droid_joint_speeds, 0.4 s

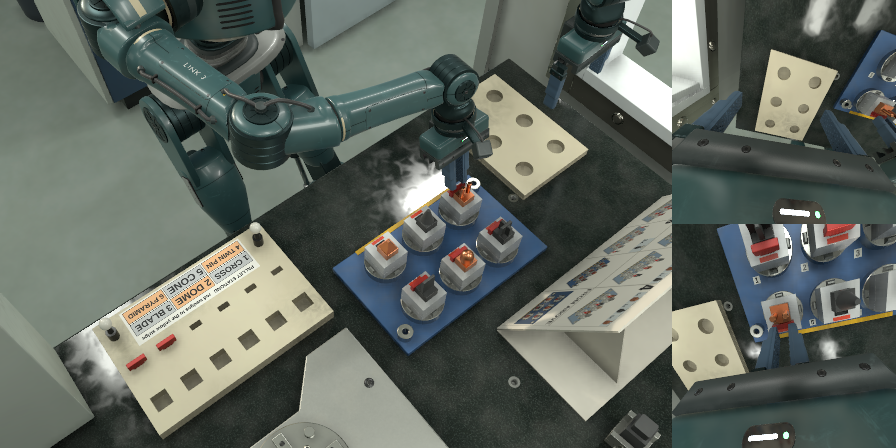R joints 87 0 -95 72 -103 83 -100, 515 62 98, 20 -3 -98, -13 -99 0, 14. L joints 98 43 -96 71 96 -92 24, 562 302 184, 0 0 -100, -8 -100 0, 110. Torso joints 420. Base. Camera 887 -568 1085, -39 36 -85, 71 71 -2

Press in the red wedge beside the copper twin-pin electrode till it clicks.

[-0.07, -0.02, -0.05, -0.05, -0.05, -0.07, -0.01, 0.87, -0.01, -0.01, 0.00, -0.03, 0.00, 0.00, -0.02, 0.00, 0.000, 0.000, 0.000, 0.000]
